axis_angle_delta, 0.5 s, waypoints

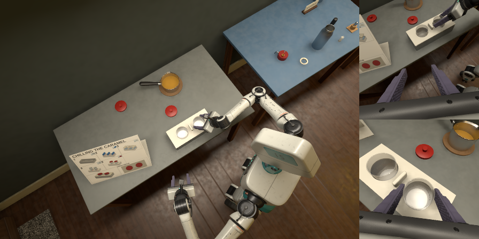R 544 -78 92, 61 6 -79, 11 -99 0, 79. L 415 295 282, 39 -42 -82, -74 -68 0, 66. Base. Camera 256 346 1630, 25 -23 -94, -82 -56 -8

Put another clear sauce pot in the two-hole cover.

right position: 0.0 0.0 -0.1; rotation: -0.32 0.95 -0.04 0.2; gripper: 8.9
left position: 0.0 0.0 0.0; rotation: -0.41 -0.44 0.80 0.8
base: 0.1 0.0 0.0
